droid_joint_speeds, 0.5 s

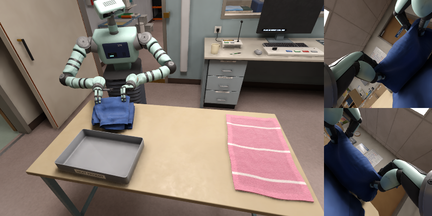R joints 62 36 -56 102 -14 -71 101, 662 -48 110, 85 7 -53, 52 14 84, 3, tips 15 25 105, 18 41 105, 3 41 106. L joints 63 46 -59 105 -13 -69 106, 662 92 110, 85 -7 -53, -51 17 -84, 3, tips 13 -27 105, 19 -42 106, 3 -42 106. Torso joints 158. Base. Camera 1485 277 653, -80 3 -60, 7 100 -5

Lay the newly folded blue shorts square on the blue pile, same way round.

[-0.12, 0.00, -0.08, 0.08, -0.23, -0.07, 0.13, 1.00, 0.000, 0.000, 0.000, 0.000, 0.000, 0.000, 0.000, 0.000, 0.000, -0.16, -0.02, -0.02, 0.08, -0.25, -0.08, 0.10, 1.00, 0.000, 0.000, 0.000, 0.000, 0.000, 0.000, 0.000, 0.000, 0.000, 0.000, 0.000, 0.000, 0.000]
